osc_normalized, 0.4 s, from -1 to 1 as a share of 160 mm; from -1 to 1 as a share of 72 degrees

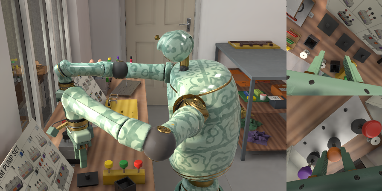R 623 -64 174, -2 1 -100, 34 94 0, 31. L 459 403 227, 0 0 -100, 50 -87 0, 47. Base. Camera 213 1276 807, 4 -93 -37, -100 -5 0

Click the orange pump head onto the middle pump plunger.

[0.002, 0.001, 0.000, -0.003, 0.003, -0.003, 0.14, 0.000, 0.000, 0.000, 0.000, 0.000, 0.000, 0.14, 0.000, 0.000, 0.000]
